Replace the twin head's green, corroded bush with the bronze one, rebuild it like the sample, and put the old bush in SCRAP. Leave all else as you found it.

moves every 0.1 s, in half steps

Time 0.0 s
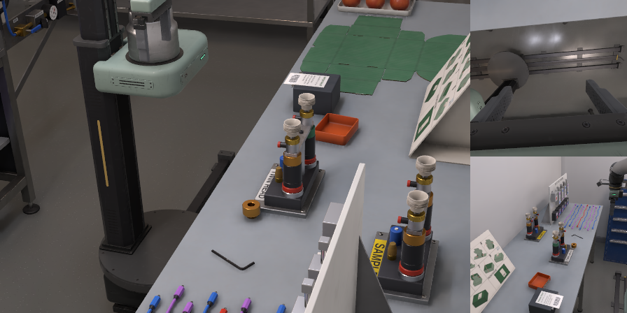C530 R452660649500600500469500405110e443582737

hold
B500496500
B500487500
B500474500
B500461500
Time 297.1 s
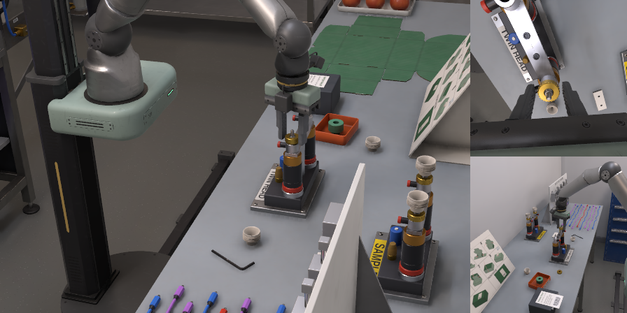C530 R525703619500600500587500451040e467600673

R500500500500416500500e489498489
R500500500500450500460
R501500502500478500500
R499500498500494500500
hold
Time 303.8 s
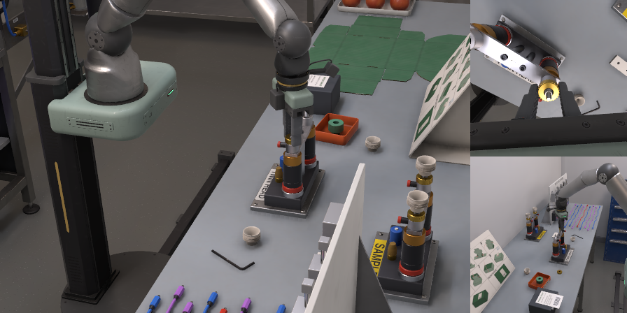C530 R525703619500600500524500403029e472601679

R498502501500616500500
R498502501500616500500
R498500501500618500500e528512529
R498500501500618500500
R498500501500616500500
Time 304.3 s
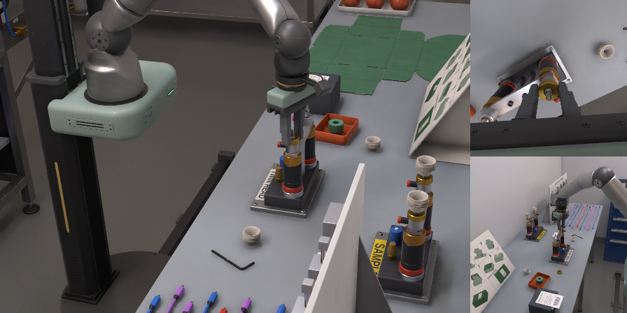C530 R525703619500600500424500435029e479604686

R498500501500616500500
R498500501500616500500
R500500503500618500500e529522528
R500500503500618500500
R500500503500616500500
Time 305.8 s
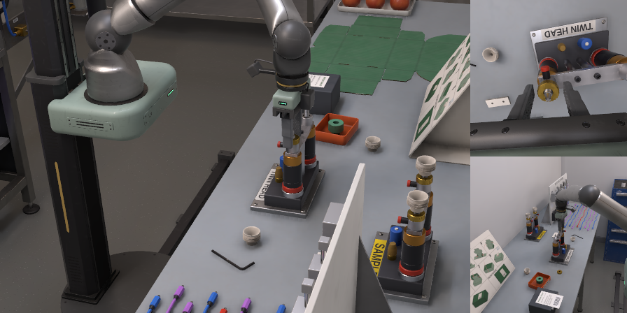C530 R525704620500600500539500592043e495620701

hold
hold
hold
R500484500500498500500
R500466500500494500500
R500448500500482500500
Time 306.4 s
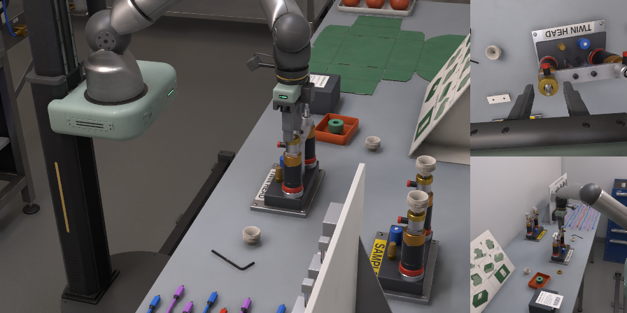C530 R525699619500600500535500594043e494618701

R502440506500468500500
R501436527500448500500
R504442553500428500500e462452535
R508462581500408500500e456448550
R510484599500396500500
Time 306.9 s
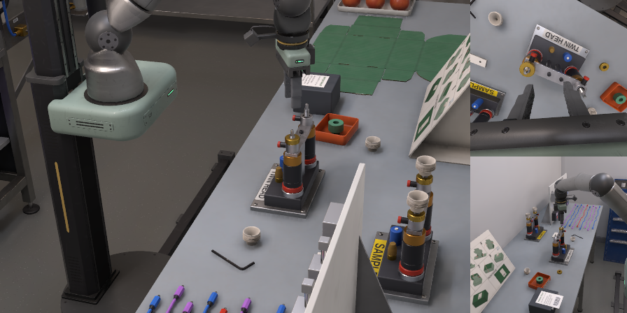C530 R526685633500600500470500595043e485606708

R509504608500390500500
R507520606501388502500
R508536603500388503500
R508548598500390500500
R507560589500390500500
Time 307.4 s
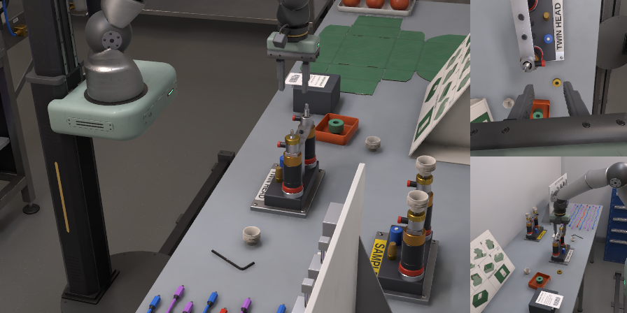C530 R528694662500600500402500520043e471594717

R506570582500390500500e492494506
R506580572501390502500e507504499
R504588563501388502500e518512491
R504596550502390499500e529520482
R503600539502394499500
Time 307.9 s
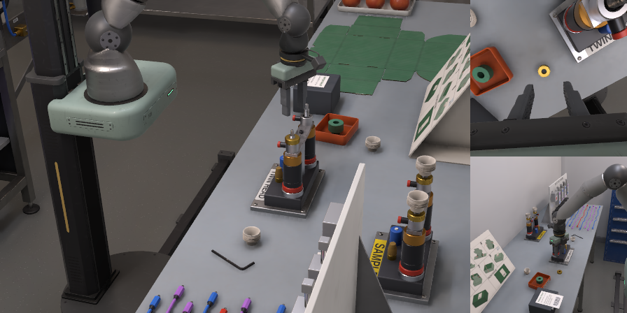C530 R529718679500600500434500425043e474596716

R503598526500414500500
R502590516500438500500
R499568508500466500500
R498544501500488500500
R498520501
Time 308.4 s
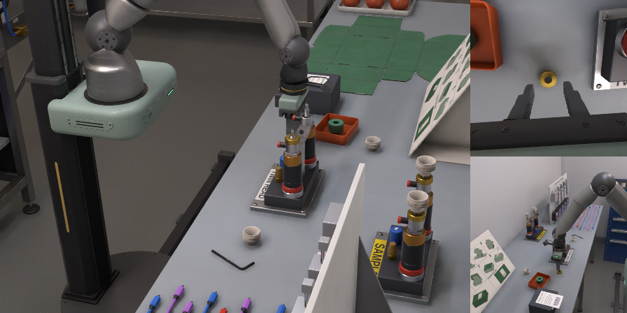C530 R529737682499600500469500405043e484605710

hold
hold
hold
R500512500
R500524500
R503534500500498500500
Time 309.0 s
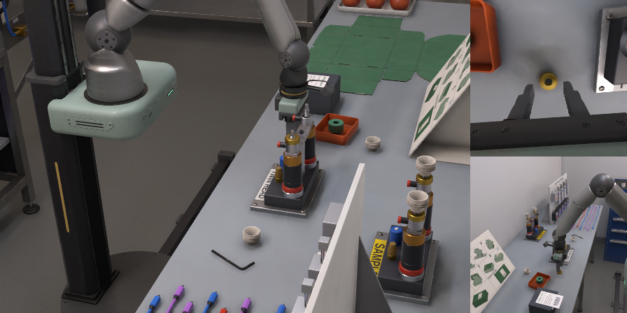C530 R529739682500600500469500405043e485607710

R503536500
R500532500
R500522500
R500510500
hold
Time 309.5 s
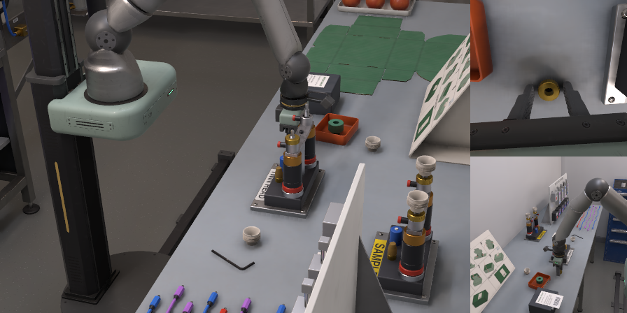C530 R530747682500600500470500405043e489611708

hold
R500500500500500500460
R500500500500500500460
R500500500500500500465
hold
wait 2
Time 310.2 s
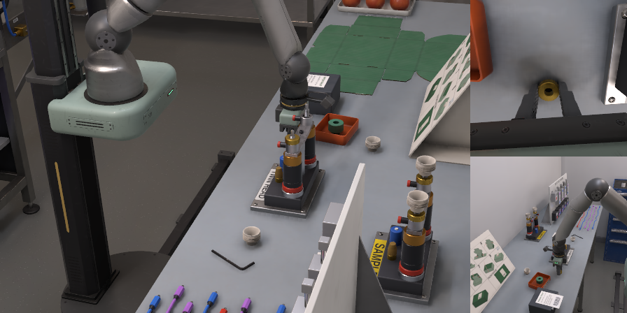C530 R530746682500600500470500405029e489611708

R500486500
R500468500500496500500
R500444497500478500500
R501426494500454500500
R500416490500426500500
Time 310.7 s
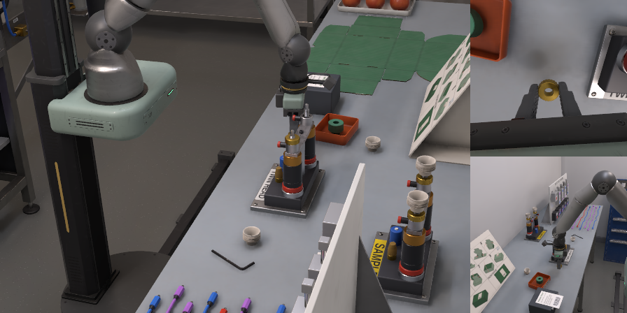C530 R530733682500600500495500400029e483604708

R502416486500404500500e447454475
R503418478501394502500e448462470
R506420472501392502500e450466466
R507422464500392500500
R506424459500392500500
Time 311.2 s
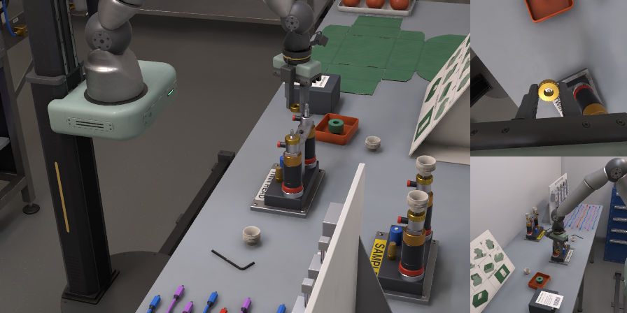C530 R531711674500600500582500442029e468593699

R507428454500394500500
R509434447500394500500
R510442441500392500500
R512448437500396500500
R510462436500414500500
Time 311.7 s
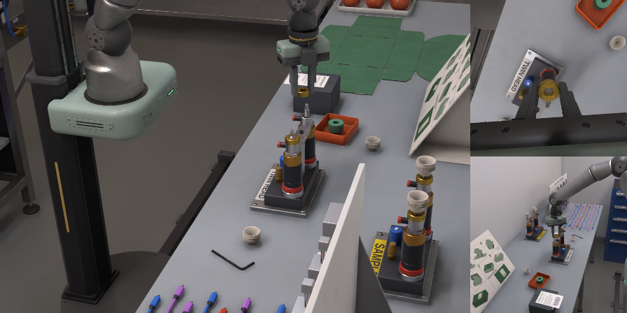C530 R534694658500600500593500536029e461590688

R510478441500438500500
R508496458500464500500
R504510476500486500500
R501510489
hold
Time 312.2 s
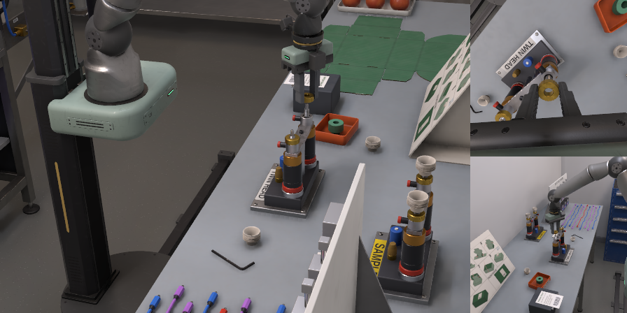C530 R535694650499600500582500557029e462593682

R500500500
hold
hold
R500508500
R500518500
R500524500e510506503
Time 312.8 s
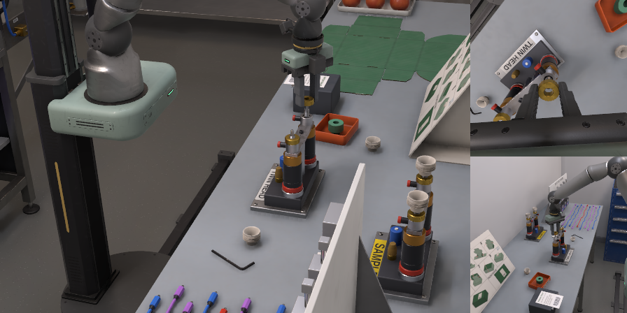C530 R535696650499600500582500557029e462593682

R500526500
R500524500
R500522500
R501518502
R501514502
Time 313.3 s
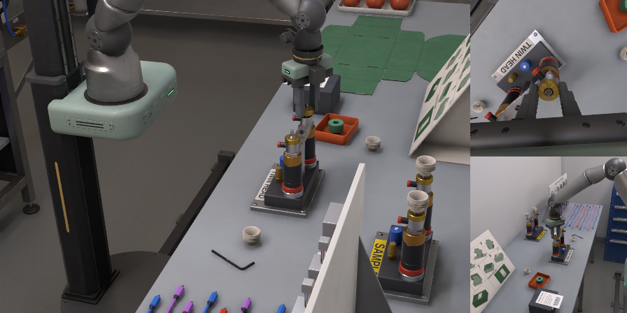C530 R535702650499600500582500557029e465595681

R500506500499498498500
hold
hold
R500506500502550499500
R500506500502600499500
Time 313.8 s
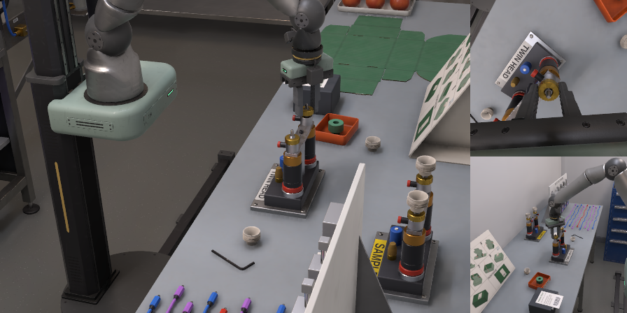C530 R535702650500600500594500535029e465595682

R500506500500616500500
R500506500500618500500
R500506500500618500500
R500506500500618500500e520504532
R500506500500620500500
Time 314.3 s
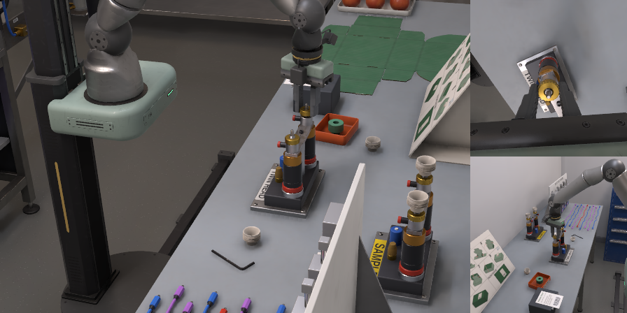C530 R535702650500600500573500432029e469595689

R500506500500618500500
R500506500500618500500
R500506500500618500500
R500504500500618500500
R500504500500620500500e522510534
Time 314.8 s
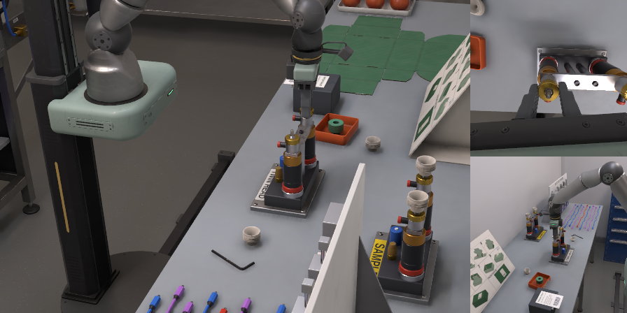C530 R535702650500600500471500404029e473597697

R500504500500618500500
R500504500500618500500
R500504500500620500500
R500504500500620500500
R500504500500618500500e523520535
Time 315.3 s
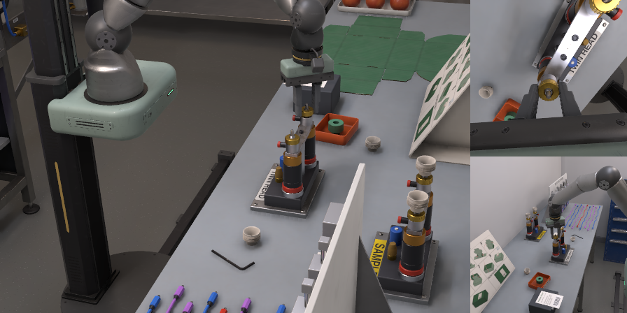C530 R535702650500600500401500484029e478600705

R500504500500618500500
R500504500500618500500
R500504500500620500500
R500504500500618500500
R500504500500618500500e527530537
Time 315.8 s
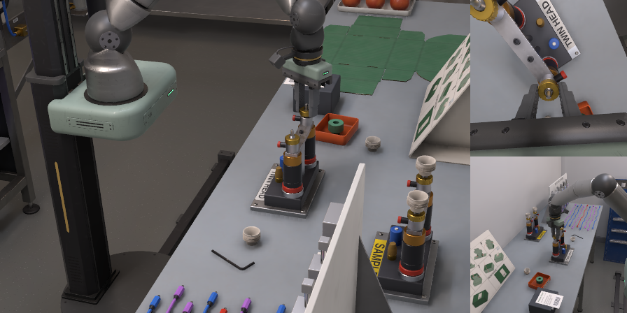C530 R535703650500600500441500581029e484605714

R500502500500618500500
R500502500500614500500
R500502500500586500500
R500502500500552500511
R500502500500524500500
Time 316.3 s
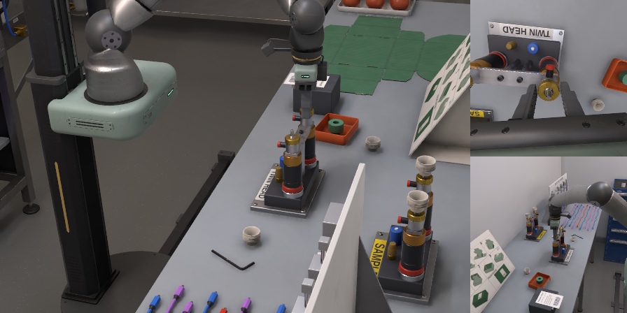C530 R535703650500600500515500599040e489612721

hold
hold
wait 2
R500500500500452500500
R500500500500402500500e484478477
R500500500500384500500
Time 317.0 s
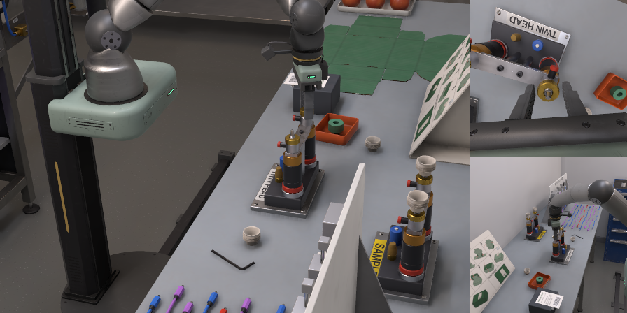C530 R535703650500600500479500598040e487609719

R501500502500384500500
R500500500500384500500
R500500500500382500500
R500500500500384500500
R500498500500384500500e482482471
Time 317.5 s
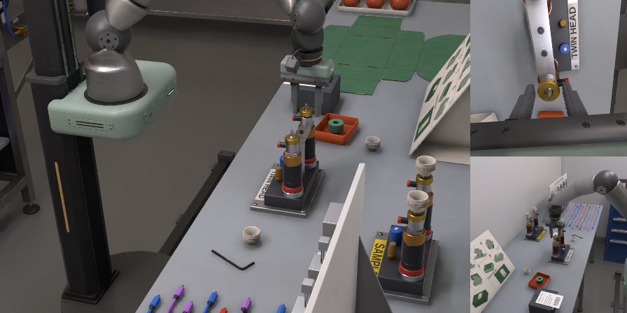C530 R535703650500600500403500525040e481602709

R500500500500384500500
R500500500500384500500
R499500498500384500500
R500500500500384500500
R501500502500384500500
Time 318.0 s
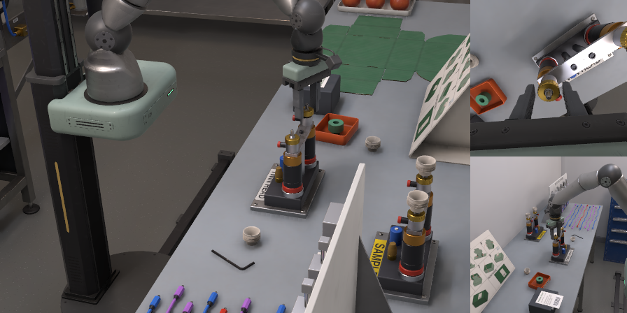C530 R535703650500600500435500424040e476598701

R500500500500382500500e485494474
R500500500500382500500
R500500500500384500500
R499498498500384500500
R500500500500384500500
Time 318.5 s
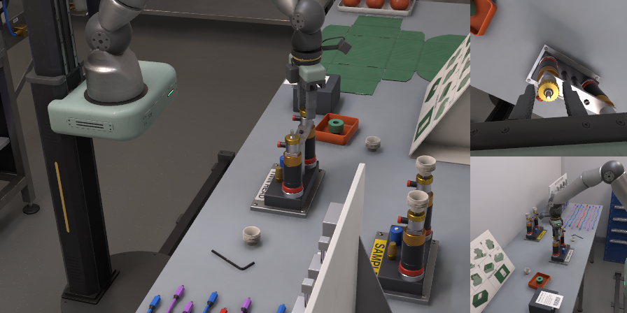C530 R535703650500600500539500408040e471596693

R501500502500384500500
R500500500500384500500
R500500500500384500500e490498477
R500500500500388500500
R500500500500418500500
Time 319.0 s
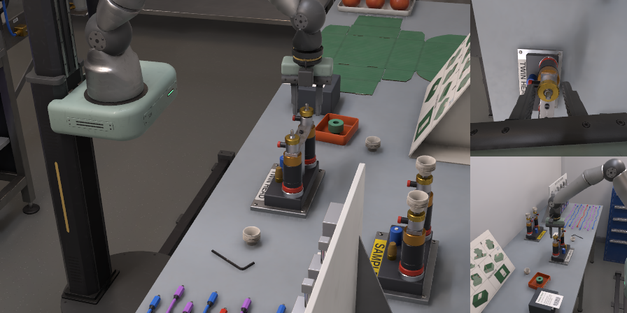C530 R535703650500600500600500493040e468595685

R499500498500450500460
R500500500500476500500
hold
hold
R500500500500508500500
